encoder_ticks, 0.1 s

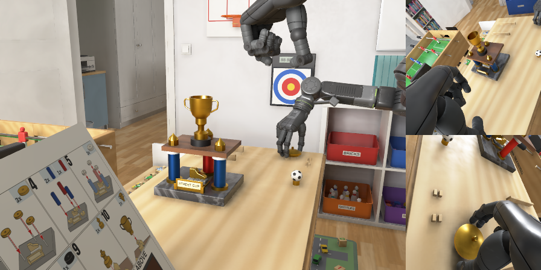R joints 134 128 -118 98 102 -78 -65, 243 -566 763, 0 0 -100, 80 60 0, 68, tips 15 5 125, 24 88 125, 6 88 125, -10 40 66, -21 39 60. L joints 115 34 -72 99 108 -76 13, 448 24 1080, -12 -6 -99, -50 87 0, 28, tips 16 -17 107, 16 -76 108, 6 -44 74, -10 -40 66, -21 -39 60. Torso joints 189. Base. Camera 596 604 1125, -4 -97 -25, -100 5 0
3574,3509,710,3165,3212,1166,1304,68,15,5,125,24,88,125,6,88,125,-10,40,66,-21,39,60,3353,2433,1227,3171,3279,1183,2200,28,16,-17,107,16,-76,108,6,-44,74,-10,-40,66,-21,-39,60,189,0,0,2048

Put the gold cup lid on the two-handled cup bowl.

3574,3509,710,3165,3212,1166,1304,60,15,8,125,24,83,125,6,83,125,-10,40,66,-21,39,60,3353,2433,1227,3171,3279,1183,2200,27,16,-17,107,16,-76,108,6,-44,74,-10,-40,66,-21,-39,60,189,0,0,2048
